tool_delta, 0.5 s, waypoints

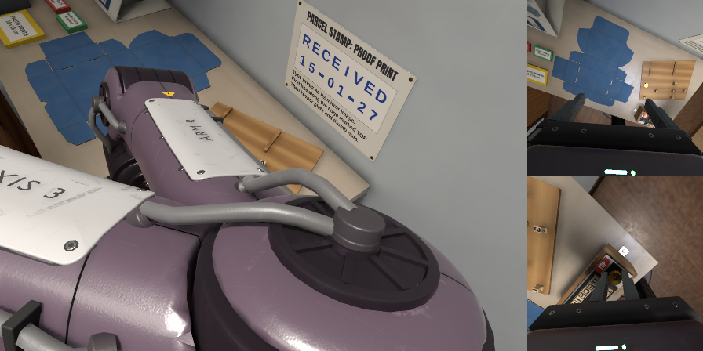R -111 527 259, 0 100 0, -9 0 -100, 24. L -225 239 747, 0 100 0, 82 0 -57, 110. Base. Camera 635, 7 79 61, 100 -8 0

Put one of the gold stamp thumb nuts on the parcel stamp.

R500498501500500500476 L500500500 B500500500
